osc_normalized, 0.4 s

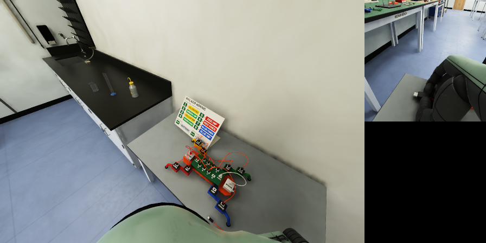R -234 -401 -3, -44 -24 -87, -43 90 -3, 0, tips 23 42 127, 25 69 130, 8 53 86, -14 48 76. Base. Head -24 44. Camera 105 -33 869, 66 -29 -69, -40 -92 0

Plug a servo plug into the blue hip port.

[0.000, 0.002, 0.006, 0.000, 0.000, 0.000, 1.00, 0.001, -0.004, 0.005, 0.000, 0.000, 0.000, 0.000, 0.001, -0.039, 0.000, 0.007, -0.029, 0.000, 0.000, 0.000, 0.000, 0.000]
